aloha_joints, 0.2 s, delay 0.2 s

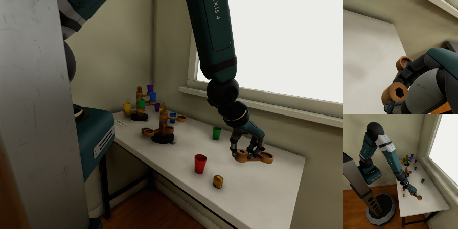R joints 76 32 127 -17 13, 203 -473 99, 14 0 -99, 7 -100 1, 28, tips 15 24 124, 22 66 125, 4 67 125. Torso joints 667. Base. Camera -238 -230 367, 94 -3 -33, -1 -100 6
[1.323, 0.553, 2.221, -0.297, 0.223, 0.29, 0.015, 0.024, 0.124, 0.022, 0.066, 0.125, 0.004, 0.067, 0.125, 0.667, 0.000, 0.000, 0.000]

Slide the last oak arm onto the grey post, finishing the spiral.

[1.142, 0.357, 2.342, -0.218, 0.231, 0.13, 0.017, 0.044, 0.118, 0.021, 0.052, 0.121, 0.005, 0.059, 0.122, 0.667, 0.000, 0.000, 0.000]
